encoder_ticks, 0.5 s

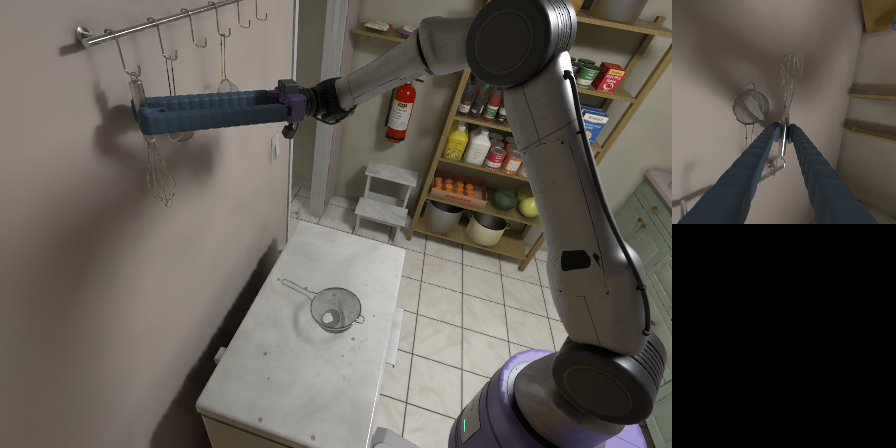R joints 19 36 92 99 85 -129, 925 118 800, 47 88 6, -88 47 0, 19. Torso joints 407. Camera 376 520 1112, 28 -70 -66, -88 -46 12
2265,2463,3091,3170,3016,582,19,407

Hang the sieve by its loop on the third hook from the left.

2265,2465,3092,3172,3018,575,42,407
